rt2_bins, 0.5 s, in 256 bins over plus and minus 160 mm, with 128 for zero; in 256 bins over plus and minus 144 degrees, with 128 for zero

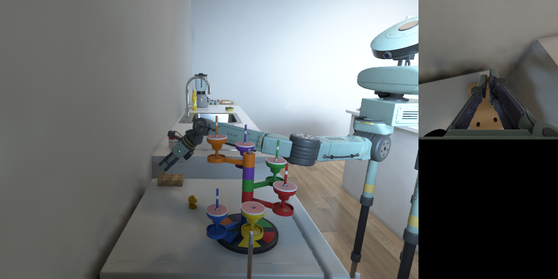R 1041 -43 918, 68 -18 -71, -26 -97 0, 5. Base. Camera 867 972 1292, -1 -97 -25, -100 1 0

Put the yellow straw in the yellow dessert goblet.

0 128 128 135 128 128 128 255 128 128 128
